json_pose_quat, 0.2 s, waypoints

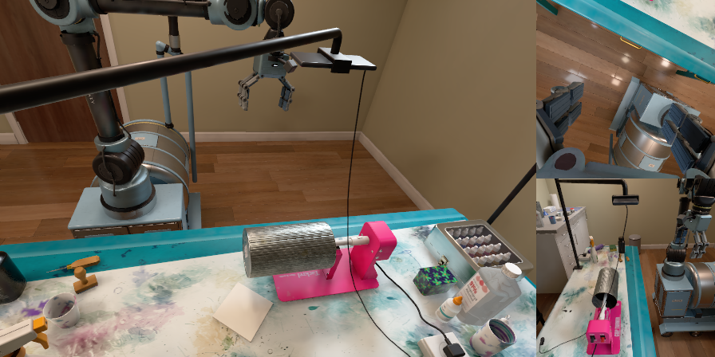R 402 474 332, 8 -7 -99, 19 -98 8, 120. Camera 1175 284 679, -76 23 -61, 21 97 11
{"arm": {"position": [0.402, 0.474, 0.332], "rotation": [0.039, 0.994, 0.095, 0.036], "gripper": 0.120}}

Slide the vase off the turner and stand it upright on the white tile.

{"arm": {"position": [0.488, 0.481, 0.314], "rotation": [0.095, 0.965, 0.227, 0.092]}}
